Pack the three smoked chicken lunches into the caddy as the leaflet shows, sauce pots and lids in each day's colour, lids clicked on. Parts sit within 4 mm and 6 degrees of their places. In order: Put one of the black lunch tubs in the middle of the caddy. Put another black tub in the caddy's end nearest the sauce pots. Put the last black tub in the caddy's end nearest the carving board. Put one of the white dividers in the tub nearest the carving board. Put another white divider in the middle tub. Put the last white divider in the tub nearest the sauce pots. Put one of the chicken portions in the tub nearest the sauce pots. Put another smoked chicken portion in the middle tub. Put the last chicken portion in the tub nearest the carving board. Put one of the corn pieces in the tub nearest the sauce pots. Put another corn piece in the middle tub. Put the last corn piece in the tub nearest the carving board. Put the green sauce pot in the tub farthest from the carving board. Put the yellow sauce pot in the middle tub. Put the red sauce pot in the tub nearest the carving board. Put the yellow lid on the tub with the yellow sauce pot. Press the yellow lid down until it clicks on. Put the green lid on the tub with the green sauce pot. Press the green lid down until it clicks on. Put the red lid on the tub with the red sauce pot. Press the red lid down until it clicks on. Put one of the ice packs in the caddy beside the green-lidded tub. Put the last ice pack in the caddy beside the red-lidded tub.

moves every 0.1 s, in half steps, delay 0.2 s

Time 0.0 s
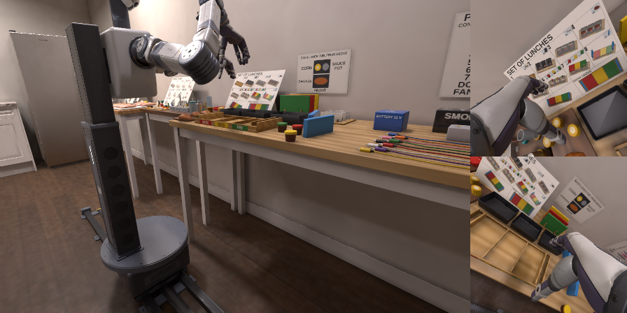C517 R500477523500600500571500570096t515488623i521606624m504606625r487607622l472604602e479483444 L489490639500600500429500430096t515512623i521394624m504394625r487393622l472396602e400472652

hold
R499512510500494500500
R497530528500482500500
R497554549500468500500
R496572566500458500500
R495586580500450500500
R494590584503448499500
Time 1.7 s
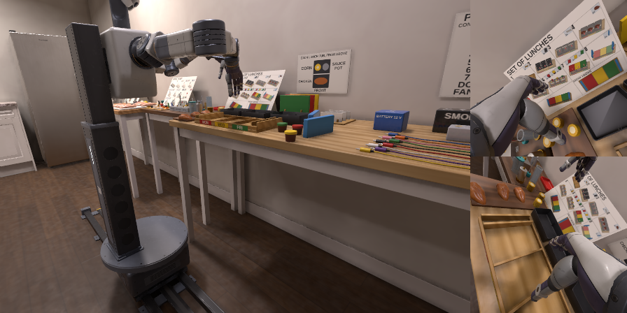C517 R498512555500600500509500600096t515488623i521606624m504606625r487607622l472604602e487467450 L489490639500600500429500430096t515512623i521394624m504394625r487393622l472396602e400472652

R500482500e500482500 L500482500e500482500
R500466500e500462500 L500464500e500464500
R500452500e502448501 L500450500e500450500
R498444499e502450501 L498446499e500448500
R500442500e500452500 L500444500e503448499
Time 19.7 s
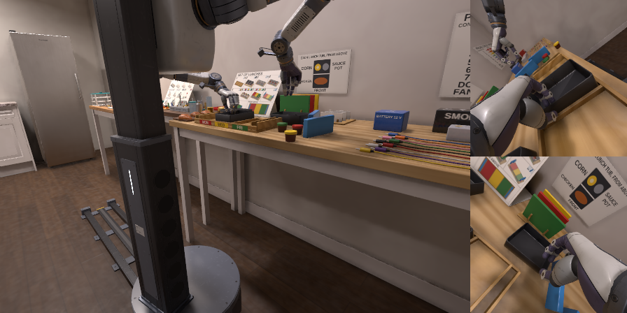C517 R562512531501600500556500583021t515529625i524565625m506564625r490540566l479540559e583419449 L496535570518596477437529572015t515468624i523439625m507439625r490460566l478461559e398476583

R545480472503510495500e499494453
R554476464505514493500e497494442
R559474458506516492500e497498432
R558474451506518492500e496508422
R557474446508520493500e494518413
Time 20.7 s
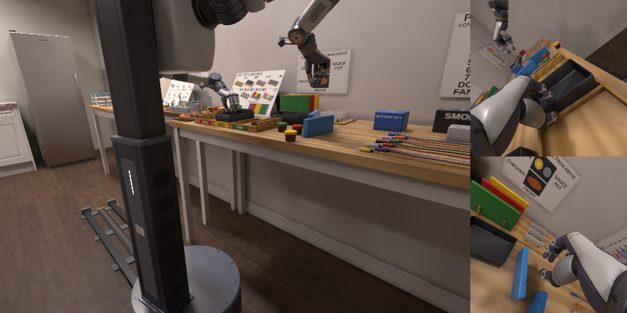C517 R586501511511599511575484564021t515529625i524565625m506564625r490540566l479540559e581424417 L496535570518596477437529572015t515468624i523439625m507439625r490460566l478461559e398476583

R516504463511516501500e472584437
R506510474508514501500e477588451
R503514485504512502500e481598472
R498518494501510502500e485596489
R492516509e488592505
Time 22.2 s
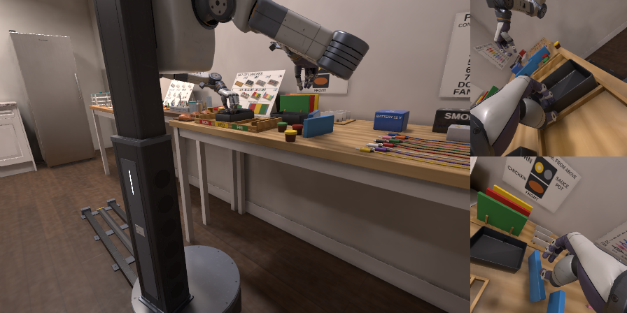C517 R575504520509598516579483559021t515529625i524565625m506564625r490540566l479540559e573484418 L496535570518596477437529572015t515468624i523439625m507439625r490460566l478461559e398476583

R458478544498484494500
R463480537498486494500
R469482529499488496500
R477486522499490496500
R483490514499494496500e504496523
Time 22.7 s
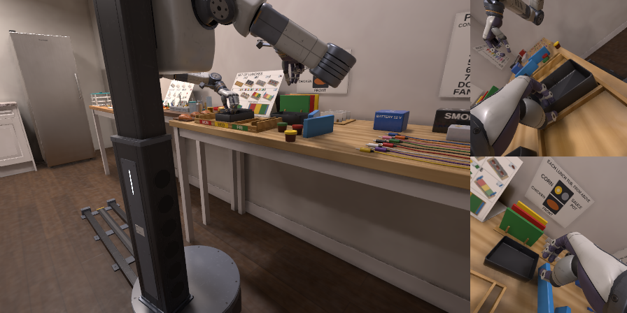C517 R564499531512598515569481570021t515529625i524565625m506564625r490540566l479540559e574489435 L496535570518596477437529572015t515468624i523439625m507439625r490460566l478461559e398476583

R489494509500496497500
hold
hold
hold
R504522502 L501472504
R508548506 L500446513500498500500
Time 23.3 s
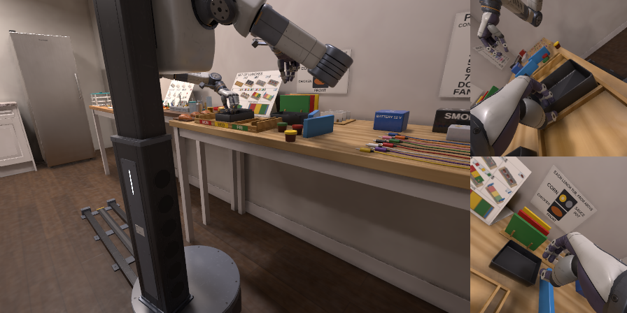C517 R561497534514598515565479573021t515529625i524565625m506564625r490540566l479540559e574489441 L496535570518596477437529572015t515468624i523439625m507439625r490460566l478461559e398476583

R511576509 L501444526500482500500
R513592512 L499464533500462503500e461470504
R512600514 L497482534500446506500
R512594514 L497490534500438506500t500502500i500497500m500497500
R509576508 L497498534501436504500
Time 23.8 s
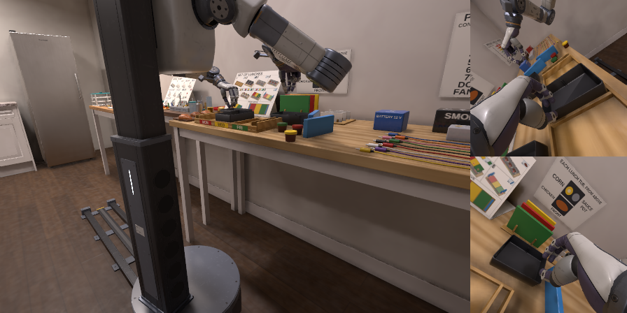C517 R563511536514598515565479573021t515529625i524565625m506564625r490540566l479540559e571493436 L496526575520596480428528564015t515468624i523439625m507439625r490460566l478461559e394471585

R505552503 L499500535503436503500
R501528502 L500504534501440504500e477458504
L500504531501446504500
L500504531500450503500e493484501
L501504528501452502500e488518492
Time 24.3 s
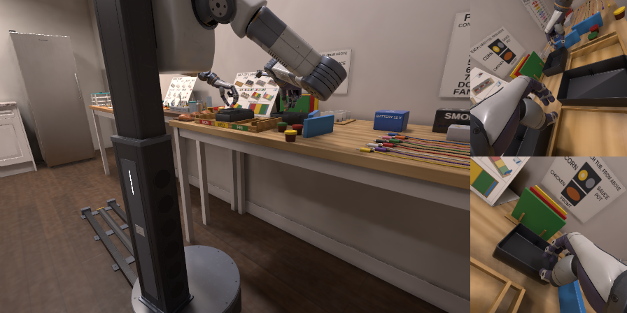C517 R565528538514598515565479573021t515529625i524565625m506564625r490540566l479540559e567498433 L496525584523597493404524517019t515470624i523436625m507436625r490460566l478461559e384463584

L502506530501452502500e488550484
L502506536503446503500e493564480
L501506541503440503500e503562482
L501506544503436503500e515552487
L501506544503436503500
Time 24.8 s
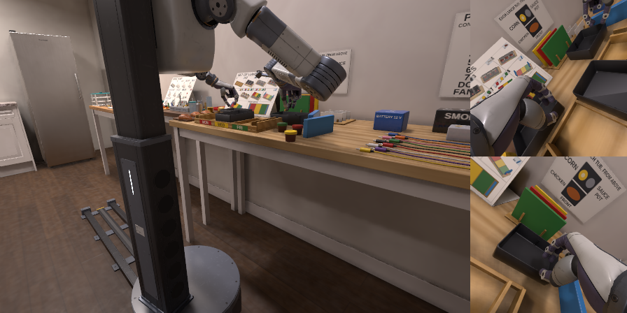C517 R565528538514598516565479573021t515529625i524565625m506564625r490540566l479540559e567498433 L496526592522598503406522475019t515470624i523436625m507436625r490460566l478461559e382468582

L502506536503446503500
L501506526501462502500
L500504516501478502500
hold
hold
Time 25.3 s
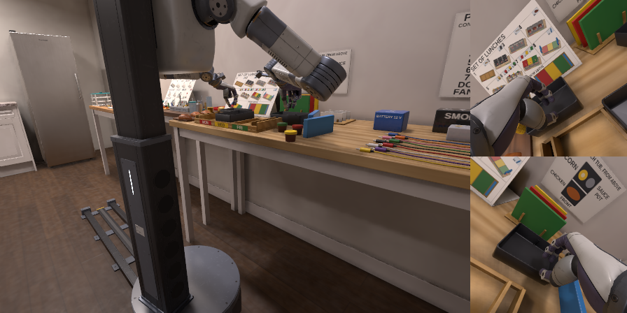C517 R565528538514598515565479573021t515529625i524565625m506564625r490540566l479540559e567498433 L496528602516598513428521434019t515470624i523436625m507436625r490460566l478461559e387478580

hold
R500504500
R500522497e499500496
R499542496500502500500e494506490
R499548496
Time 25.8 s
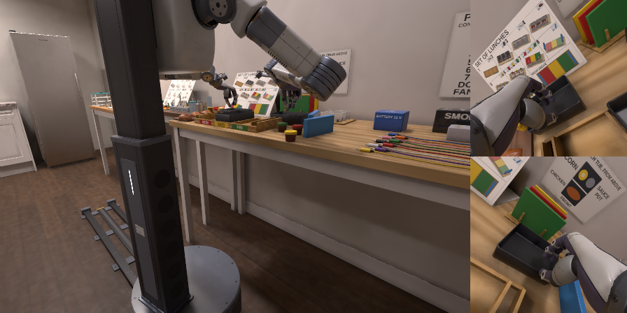C517 R565528538514598516565479573021t515529625i524565625m506564625r490540566l479540559e567498433 L496528603515598515430521432019t515470624i523436625m507436625r490460566l478461559e388479580

R497542497
R499524498
R498510501
hold
R500500500t500506500i500495500m500496500
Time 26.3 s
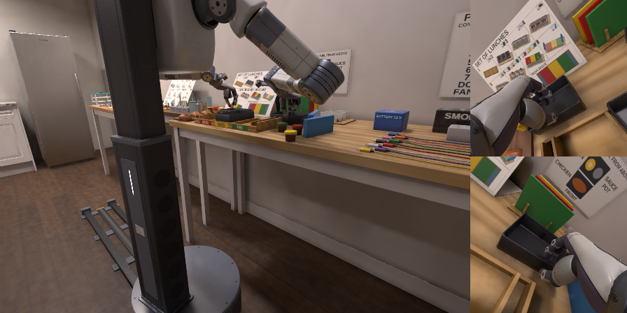C517 R565538537514598515566479573021t515529625i524565625m506564625r490540566l479540559e565500431 L496528603515598515430521432019t515470624i523436625m507436625r490460566l478461559e388479580

hold
Ri500495500m500495500
Rt500505500i500495500m500495500
Rt500505500i500495500m500495500
Rt500505500i500494500m500495500
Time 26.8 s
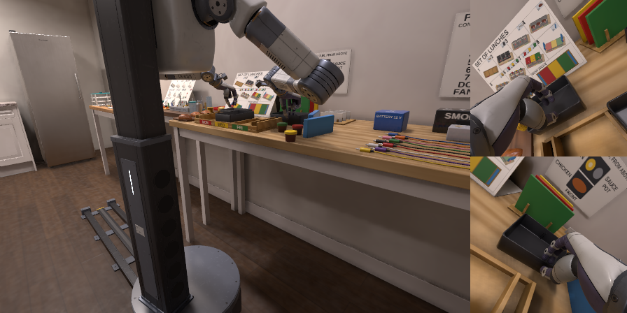C517 R565538537514598515566479573010t515535625i524560626m506560625r490540566l479540559e565500431 L496528603515598515430521432019t515470624i523436625m507436625r490460566l478461559e388479580

Rt500505500i500494500m500495500
Ri500495500m500495500
Rt501511496i498495497m500496497
Rt504530485i496486493m499488492r500500497l500500498
Rt507545471i494478487m498480486
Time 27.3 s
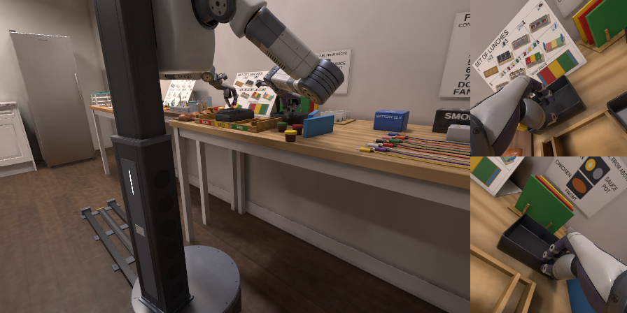C517 R565537537514598515566479573000t515539625i525554627m506554626r490540566l479540559e565500431 L496528603515598515430521432019t515470624i523436625m507436625r490460566l478461559e388479580

Rt508546468i494475486m498477485r500500497l501500497
Rr500500497
Rl501501498
Ri494474486r500500497l500500498
Rr500500497l500500498
hold
R500496500r500501497l500501498
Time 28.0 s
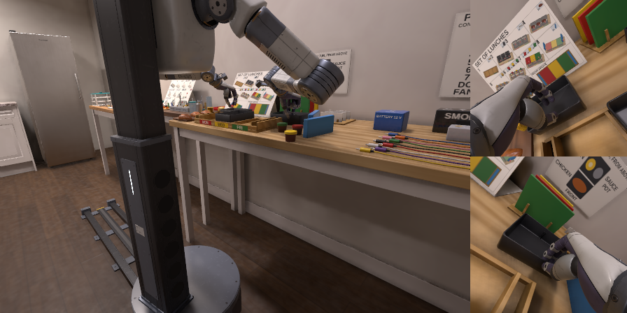C517 R565538537514598515566479573000t515543623i523554625m506554625r490540561l479540555e565500431 L496528603515598515430521432019t515470624i523436625m507436625r490460566l478461559e388479580

R496474498500496500500
R492450497500488500500
R488442495500466500500t508543470i494474485r500501499l500501498
R486446493498446501500
R481450490498434501500
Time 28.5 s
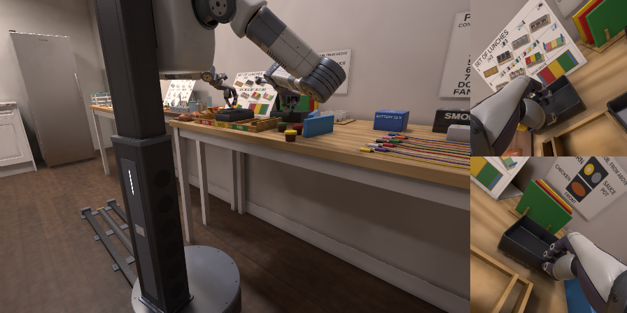C517 R564533537514598516563479575000t515543623i523554626m506554625r490541557l478541552e566498431 L496528603515598515430521432019t515470624i523436625m507436625r490460566l478461559e388479580

R477450488498432501500r500501499
R470458486501432502500
R464466486501432502500
R459476485501430502500
R454484484500430503500
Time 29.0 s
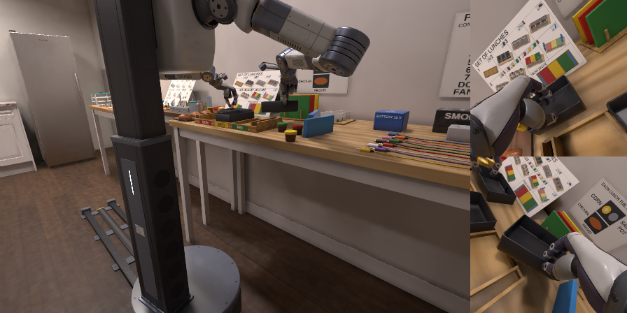C517 R558520535504598519516481597000t515543623i524554625m506554625r490542556l478542551e576480422 L496528603515598515430521432019t515470624i523436625m507436625r490460566l478461559e388479580

R454492484500432503500
R453496482501432502500
R454500484501432502500
R459504485501436502500
R466512487501454502500
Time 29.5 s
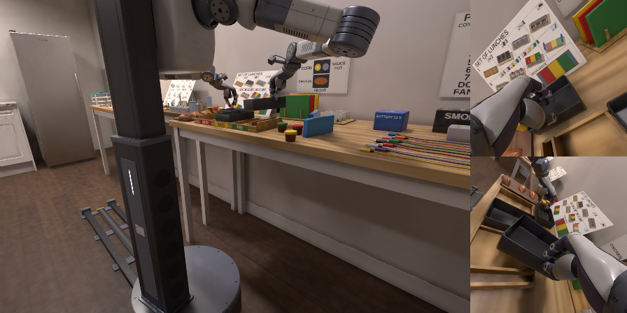C517 R547517530492598518458481589000t515543623i524554625m506554625r490542556l478542551e580471422 L496528603515598515430521432019t515470624i523436625m507436625r490460566l478461559e388479580

R470518489501474502500
R481516493500490503500
hold
hold
hold
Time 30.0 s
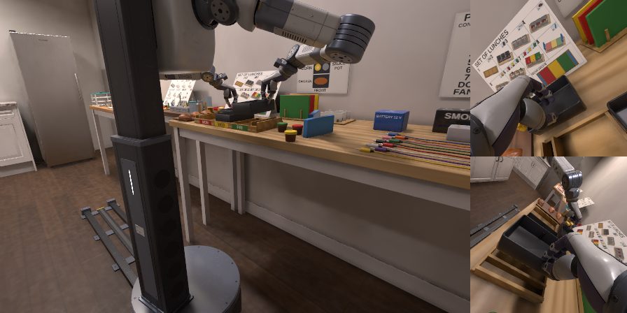C517 R538520527486598515430479569000t515543623i524554625m506554625r490542556l478542551e580475426 L496528603515598515430521432019t515470624i523436625m507436625r490460566l478461559e388479580

R498510501503500497500 L500500500
R495522504506502498500
R495530504505502496500
R498532501
R503526497500500497500
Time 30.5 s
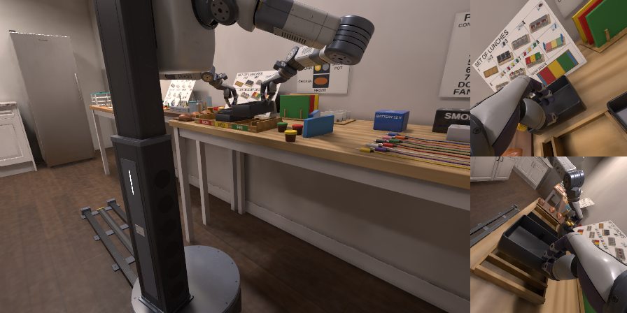C517 R537522528486598516430479569000t515543623i524554625m506554625r490542556l478542551e579476425 L496528603515598515430521432019t515470624i523436625m507436625r490460566l478461559e388479580

R505518493
R503512495
R500512497
R497512497
R496512495
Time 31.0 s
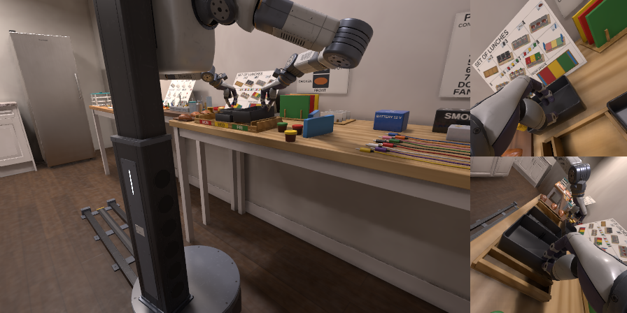C517 R538528527488598517430480569000t515543623i524554625m506554625r490542556l478542551e578477425 L496528603515598515430521432019t515470624i523436625m507436625r490460566l478461559e388479580

R497516497500500503500
R503520500498500507500
R507524502499500511500
R507524505500500513500
R505516503499500508500t507543471m498476484r499501500
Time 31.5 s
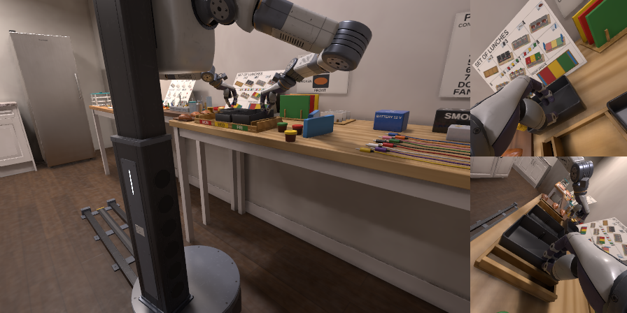C517 R538532526486598517431479569000t515543623i524554625m506554625r490542556l478542551e578479425 L496528603515598515430521432019t515470624i523436625m507436625r490460566l478461559e388479580

hold
hold
hold
Rt503524489i497486494m499487493
Rt501500500i500499500m500499500
R500502500t500498500i500502500m500502500
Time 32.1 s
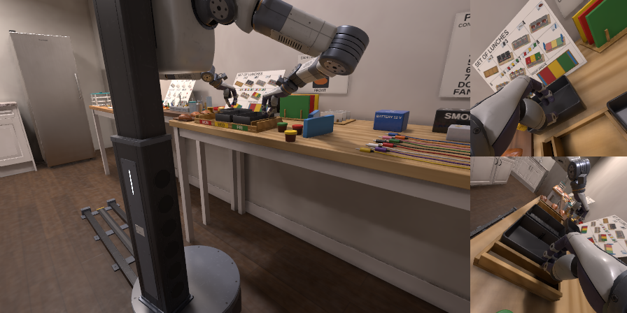C517 R538535527481597516432475569000t515543624i524554625m506554625r490543556l478542551e577481425 L496528603515598515430521432019t515470624i523436625m507436625r490460566l478461559e388479580

Rt500497500i499504500m500504500
Rt500491499i499508499m500508499r500499502l500499501
Rt500490500i500508499m500508500r500500504l501498505
Rt500489500i500504499m500503500r500499504l500499504
Rt500496501i500500501l501498504
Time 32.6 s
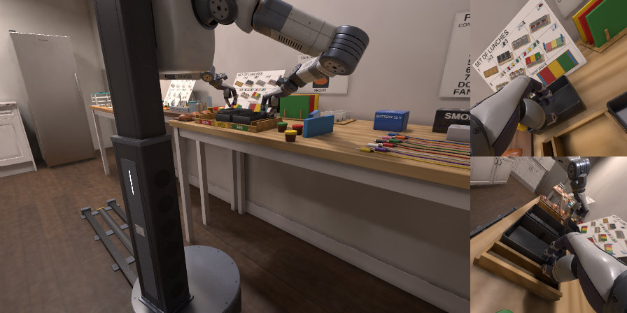C517 R538535527481597516432475569008t515537623i524560625m506561625r490542557l478541551e577481425 L496528603515598515430521432019t515470624i523436625m507436625r490460566l478461559e388479580

Rt500501501i500498501r501497504l501499504
Rl501499504
Rr500498503
Rr500500502
Rl500500501
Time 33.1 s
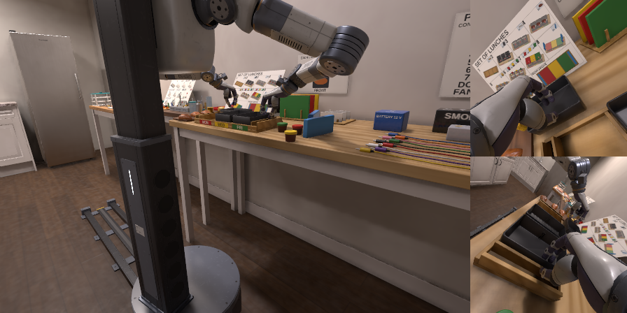C517 R538535527481597516432475569015t515532625i524561626m506562625r490539564l479539559e577481425 L496528603515598515430521432019t515470624i523436625m507436625r490460566l478461559e388479580

R503484500r500501501e507486502 L500512500
R507458502r500501501 L497534500
R524442506500510500500 L497548497
R549446511496526501500 L499548498
R575464517492544499500t500499500i500501500 L500534500t500494500i500505500m500505500
R595484521490556498500 L500516500
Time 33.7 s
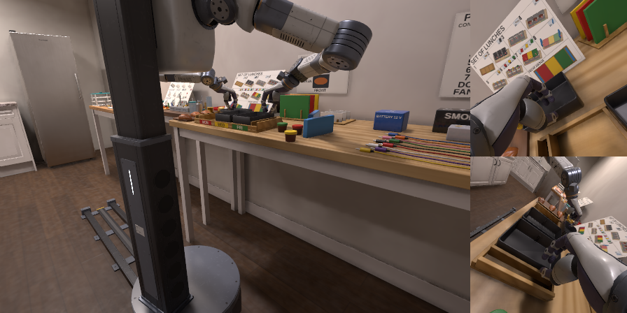C517 R540528528481597517433475570015t515532625i524561626m506562625r490540566l479539560e578477425 L495533603515598514430521432019t515470624i523436625m507436625r490460566l478461559e388481579

R606498525489562499500 Li500505500m500505500
R610504527489562499500 Lt500495500i500505500m500505500
R614506529489564499500 Lt500496500i500505500m500505500
R614506529490564498500 Lt500496500i500505500m500505500
R611506528490564498500 Lt500495500i500506500m500505500
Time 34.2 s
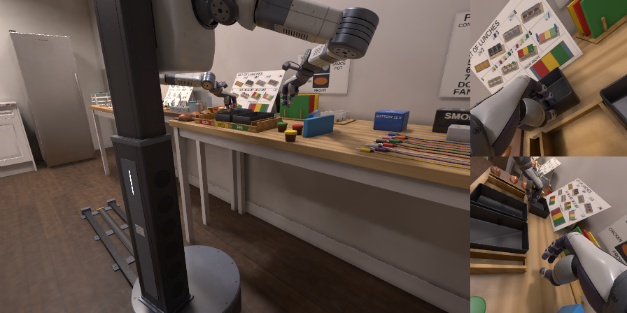C517 R564524533489598515473483595016t515531625i524562626m506562625r490540566l479539560e580472423 L496538603515598515430521432007t515464624i524442626m507442625r490460566l478461559e388484578

R614506529490564498500 Lt500499499i500501499m500501499
R615508530489564496500 Lt502481492i498509496m499509495r500500499l501500499
R614508529489564496500 Lt505463479i495517490m498517489r500500497l501500497
R606508528490564498500 Lt507454468i494524487m498522485
R593510523490564498500e499514569 Lt507456469i492522487r500500497
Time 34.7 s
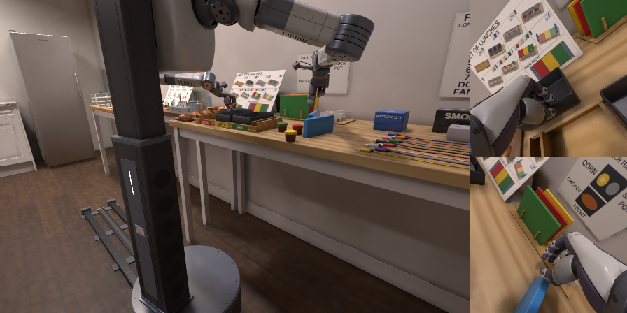C517 R594526540497600509529492595016t515531625i524562626m506562625r490540566l479539560e581474430 L495538603515598515430521432000t516460624i524446625m507446625r490460566l478461559e388484578

R571516518490550498500 Lt508455469i490520489m498524484r500500497l500500498
R553524513495526497500 Li493522488l501500498
R531526508 Lt509457470i493523487r500500497l501499498
R515516503499500498500 Lr500500497l500499498
hold
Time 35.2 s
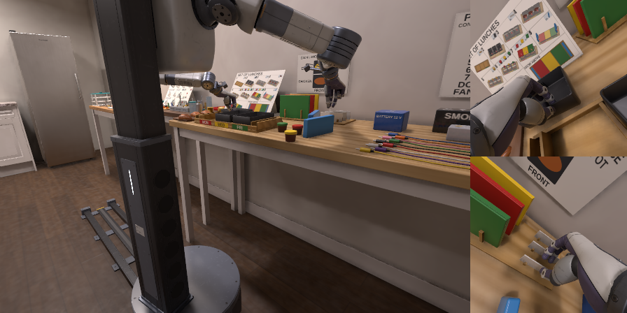C517 R616529545500600503568498574016t515531625i524562626m506562625r490540566l479539560e580478445 L495538603515598515430521432000t514458623i524447625m506446625r491460561l479460555e388484578

Lr499499498l500500498
R497500500
L496486498500502500500i493524487r500499498l500499498
L493460495500508500500
L486440493500524500500
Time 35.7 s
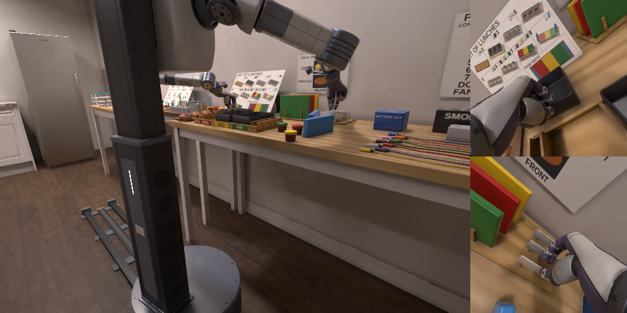C517 R618531546501600502568498574016t515531625i524562626m506562625r490540566l479539560e580478446 L495538603515598515430521432000t515458623i524447625m506446625r490459558l479459553e388484578

L481438487500546500500i493525486r499498499e456430517
L471444485498562501500
L466448482498566501500
L465454480498564501500
L463466479499560498500
